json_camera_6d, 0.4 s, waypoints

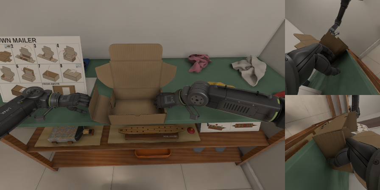R 89 54 603, -5 26 96, -100 1 -5, 6, tips 12 31 104, 18 50 105, 3 49 105, -10 52 102, -23 51 91. L -241 66 574, 60 48 64, -80 40 44, 39, tips 13 -13 105, 17 -65 105, 3 -64 105, -10 -66 102, -23 -67 91. Base. Head -2 45. Camera 489, 0 -70 -71
{"right": {"position": [0.089, 0.054, 0.603], "rotation": [0.026, 0.965, -0.261, -0.998, 0.012, -0.055], "gripper": 0.006, "thumb": [0.012, 0.031, 0.104], "index": [0.018, 0.050, 0.105], "middle": [0.003, 0.049, 0.105], "ring": [-0.010, 0.052, 0.102], "little": [-0.023, 0.051, 0.091]}, "left": {"position": [-0.241, 0.066, 0.574], "rotation": [0.043, 0.777, -0.628, -0.801, 0.403, 0.443], "gripper": 0.039, "thumb": [0.013, -0.013, 0.105], "index": [0.017, -0.065, 0.105], "middle": [0.003, -0.064, 0.105], "ring": [-0.010, -0.066, 0.102], "little": [-0.023, -0.067, 0.091]}, "base": [0.000, 0.000, 0.000], "head": [-0.029, 0.790]}

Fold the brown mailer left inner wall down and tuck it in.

{"right": {"position": [0.089, 0.056, 0.606], "rotation": [0.026, 0.966, -0.258, -0.998, 0.012, -0.054], "gripper": 0.000, "thumb": [0.013, 0.036, 0.102], "index": [0.018, 0.049, 0.104], "middle": [0.004, 0.044, 0.103], "ring": [-0.010, 0.052, 0.102], "little": [-0.023, 0.051, 0.091]}, "left": {"position": [-0.206, 0.045, 0.554], "rotation": [0.048, 0.775, -0.630, -0.756, 0.440, 0.485], "gripper": 0.040, "thumb": [0.013, -0.013, 0.105], "index": [0.017, -0.065, 0.105], "middle": [0.003, -0.066, 0.105], "ring": [-0.010, -0.066, 0.102], "little": [-0.024, -0.068, 0.091]}, "base": [0.000, 0.000, 0.000], "head": [-0.028, 0.790]}
